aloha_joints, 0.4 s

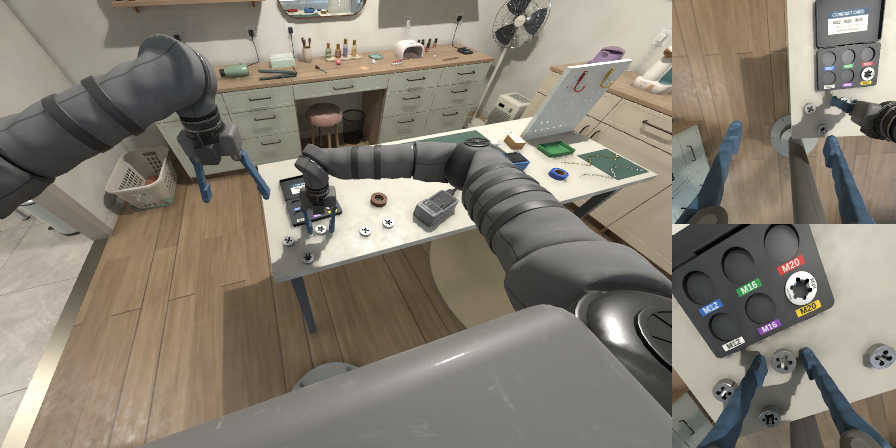R joints 79 28 -94 91 -130 97 -133, 542 -102 19, 0 0 -100, -21 -98 0, 54. L joints 91 27 -79 94 137 -127 100, 537 95 228, 0 0 -100, -21 -98 0, 124. Camera 93 -22 601, 60 -18 -78, -28 -96 0
[1.589, 0.476, -1.371, 1.636, 2.391, -2.222, 1.745, 1.00, 1.374, 0.482, -1.644, 1.584, -2.268, 1.695, -2.321, 0.43]

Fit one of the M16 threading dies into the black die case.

[1.589, 0.476, -1.371, 1.636, 2.391, -2.222, 1.745, 1.00, 1.373, 0.483, -1.644, 1.586, -2.269, 1.694, -2.320, 0.23]
